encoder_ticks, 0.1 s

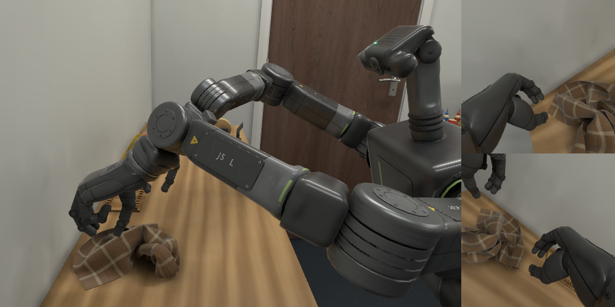R joints 134 20 -106 82 -99 62 -117, 671 -24 902, 6 7 -100, 99 11 7, 21, tips 15 29 124, 24 65 126, 6 64 125, -10 40 66, -21 39 59. L joints 121 32 -89 74 73 -66 44, 732 162 906, 10 -7 -99, -99 4 -10, 24, tips 15 -27 125, 23 -66 126, 6 -66 125, -10 -40 66, -21 -39 60. Torso joints 103. Base. Camera 578 722 1231, -8 -95 -32, -100 7 6
3568,2271,847,2984,924,2751,713,21,15,29,124,24,65,126,6,64,125,-10,40,66,-21,39,59,3427,2413,1038,2887,2880,1292,2552,24,15,-27,125,23,-66,126,6,-66,125,-10,-40,66,-21,-39,60,103,0,0,2048

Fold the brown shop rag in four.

3559,2233,848,2946,922,2750,713,21,15,28,125,24,65,125,6,65,125,-10,40,66,-21,39,59,3421,2418,1034,2856,2880,1310,2522,24,15,-27,125,23,-66,126,6,-67,126,-10,-41,66,-21,-39,60,102,0,0,2048
